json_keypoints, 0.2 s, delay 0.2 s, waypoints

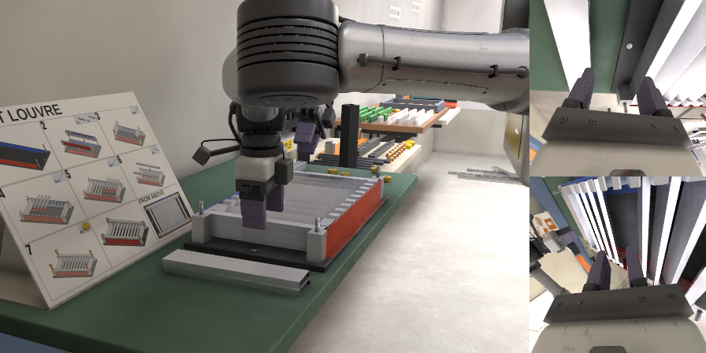R 488 -235 147, 8 70 -71, -8 -70 -71, 27. L 468 133 94, -1 -12 -99, -9 -99 12, 66. Base. Camera 199 1008 365, 29 -93 -23, -95 -30 2
{"right": {"points": [478.4, -318.8, 232.0, 489.8, -218.2, 163.4, 486.0, -251.0, 130.6]}, "left": {"points": [468.9, 147.7, 213.0, 464.2, 91.1, 99.0, 472.0, 175.8, 88.8]}, "base": [0.0, 0.0, 0.000]}

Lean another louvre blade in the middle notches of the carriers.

{"right": {"points": [478.6, -318.0, 233.8, 489.9, -218.3, 164.1, 486.2, -251.4, 131.6]}, "left": {"points": [472.9, 196.4, 188.3, 469.1, 152.8, 68.7, 477.0, 238.1, 68.0]}, "base": [0.0, -0.1, 0.001]}
